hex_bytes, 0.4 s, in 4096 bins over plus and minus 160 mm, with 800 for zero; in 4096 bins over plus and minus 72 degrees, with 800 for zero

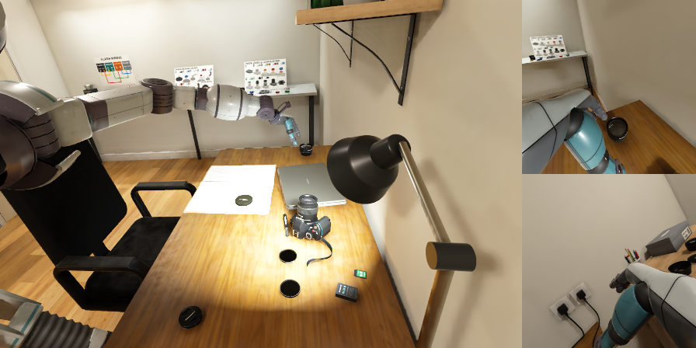R -94 430 -128, 83 35 43, 51 -17 -84, 119, tips 21 -14 152, 30 130 154, 6 130 155. L 133 495 1273, 44 89 -11, -24 0 -97, 65, tips 22 0 153, 21 -116 154, 8 -54 93. Base. Camera 1348, -4 47 88, 100 9 0

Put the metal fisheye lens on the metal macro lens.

80080080080080080000080080080080080080080080080088D6829138027BF7EE7FB7FF7C7806800836807800800800800800800
